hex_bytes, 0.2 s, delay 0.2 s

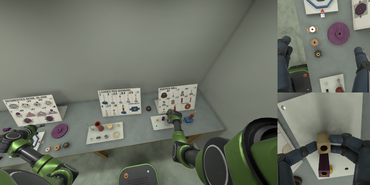R 309 1002 470, 0 100 0, -1 0 -100, 17, tips 0 -17 128, 12 17 130, -12 16 130. L -731 768 234, -36 93 10, 8 -8 99, 126, tips 0 75 145, 12 -74 147, -12 -74 147. Base. Camera 1037, 0 77 64, 100 0 0

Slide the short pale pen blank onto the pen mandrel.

800800800800800800FBC800800800800800800800800800800800800800800800000800800800800800800800800800800800800
